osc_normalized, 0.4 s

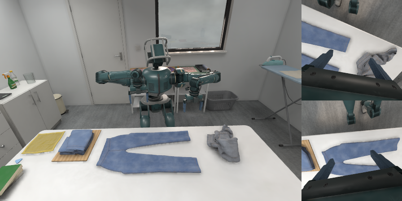R 371 -190 293, 0 0 -100, 0 100 0, 110. L 453 192 225, 0 0 -100, 0 100 0, 110. Base. Camera 1350 -214 803, -88 10 -46, 13 99 -4

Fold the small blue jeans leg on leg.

[0.000, 0.000, 0.000, 0.000, 0.000, 0.000, -1.00, 0.000, 0.000, 0.000, 0.000, 0.000, 0.000, -1.00, 0.055, -0.026, -0.013]
